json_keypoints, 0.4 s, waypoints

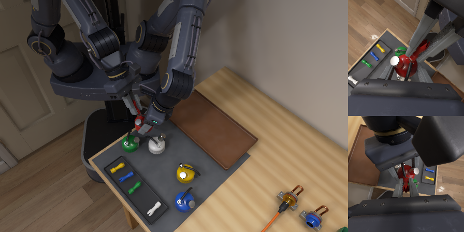R 413 132 178, 37 34 -86, 78 -61 9, 15. L 439 159 136, -12 -40 -91, -96 29 0, 59. Camera 953 160 855, -59 11 -80, 10 99 6
{"right": {"points": [368.7, 90.4, 281.3, 399.6, 142.6, 176.3, 427.0, 121.1, 179.5]}, "left": {"points": [453.5, 207.3, 244.4, 401.2, 170.1, 135.6, 476.6, 147.4, 135.6]}}

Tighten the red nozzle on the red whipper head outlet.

{"right": {"points": [369.8, 90.5, 280.7, 395.3, 147.8, 175.4, 433.2, 115.5, 178.8]}, "left": {"points": [453.8, 207.5, 244.8, 406.1, 168.8, 136.1, 472.1, 149.0, 136.0]}}
